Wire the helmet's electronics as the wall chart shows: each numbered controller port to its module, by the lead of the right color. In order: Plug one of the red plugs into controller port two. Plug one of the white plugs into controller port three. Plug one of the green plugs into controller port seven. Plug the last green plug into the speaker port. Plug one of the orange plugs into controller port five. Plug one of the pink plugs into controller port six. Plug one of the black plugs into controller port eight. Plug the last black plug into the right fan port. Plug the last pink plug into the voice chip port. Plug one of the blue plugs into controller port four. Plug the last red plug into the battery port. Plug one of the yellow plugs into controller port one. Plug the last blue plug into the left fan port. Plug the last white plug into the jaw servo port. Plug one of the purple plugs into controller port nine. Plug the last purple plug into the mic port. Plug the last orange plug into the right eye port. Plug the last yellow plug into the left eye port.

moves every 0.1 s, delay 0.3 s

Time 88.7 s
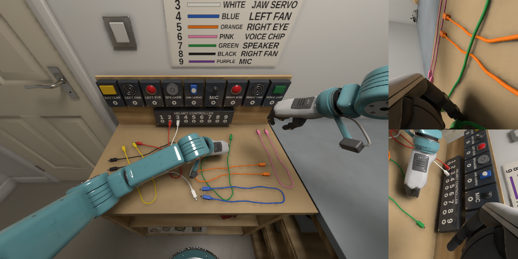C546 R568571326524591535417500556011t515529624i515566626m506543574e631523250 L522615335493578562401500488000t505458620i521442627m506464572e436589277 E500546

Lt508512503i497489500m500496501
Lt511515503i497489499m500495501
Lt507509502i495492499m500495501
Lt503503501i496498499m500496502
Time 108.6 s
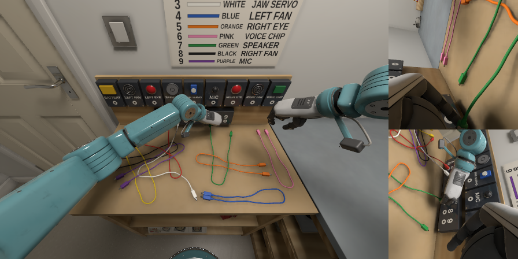C546 R568570326524591535417500556011t515529624i515566626m506543574e631523250 L519605362501582557400500501000t515464624i516444626m506464572e439569292 E500546

L498500505500501500500
L497500507500502500500
hold
L497501505501500500500
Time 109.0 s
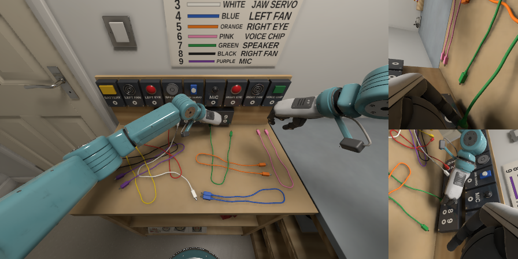C546 R568570326524591535417500556011t515529624i515566626m506543574e631523250 L519605362501582557400500502000t515464624i516444626m506464572e439569292 E500546

hold
hold
hold
L497501506
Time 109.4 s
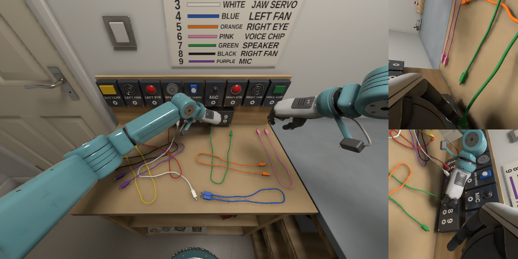C546 R568570326524591535417500556011t515529624i515566626m506543574e631523250 L518604363503582557400501503000t516464624i516444626m506464572e439569292 E500546

L495502508500501501500
L494501510
L494500510501501500500
L495500509
L497501508
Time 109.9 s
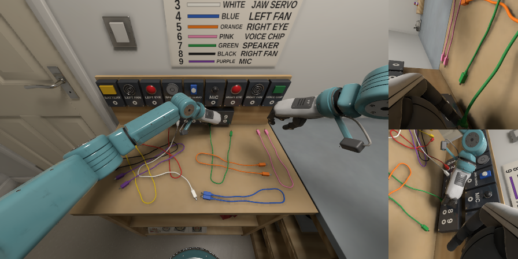C546 R568570326524591535417500556011t515529624i515566626m506543574e631523250 L518604363503582557400500505000t516464624i516444626m506464572e440568293 E500546

L498500507
L498501507501497501500
L498502506
L497503506501497500500
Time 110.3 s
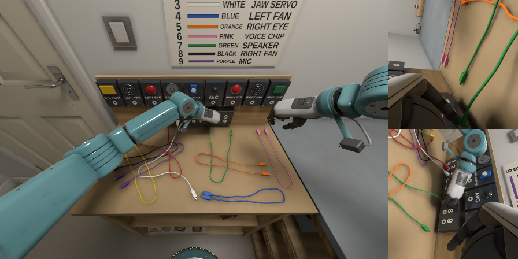C546 R568570326524591535417500556011t515529624i515566626m506543574e631523250 L518604364504582557400501506000t517463624i516443626m506464572e440568293 E500546

L496504506
L495504505501500500500
L495503504501501501500
L497502501500499501500
